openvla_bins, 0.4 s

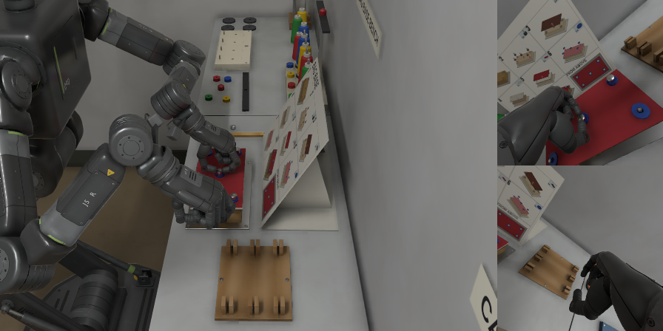R -80 108 999, 2 81 58, 100 0 -4, 15, tips 18 26 107, 17 68 108, 6 43 74, -10 40 66, -21 39 60. L -69 17 1345, 2 81 58, -100 0 4, 5, tips 18 -31 106, 18 -59 108, 7 -43 74, -10 -40 66, -21 -39 59. Base. Camera 862, -2 -81 -58

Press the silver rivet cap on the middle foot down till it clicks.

128 128 128 128 128 128 39 128 128 128 128 128 128 128 128 128 128 128 128 128 128 128 128 127 128 128 128 128 1 129 124 127 129 129 126 129 128 125 128 128 125 128 128 125 128 128 128
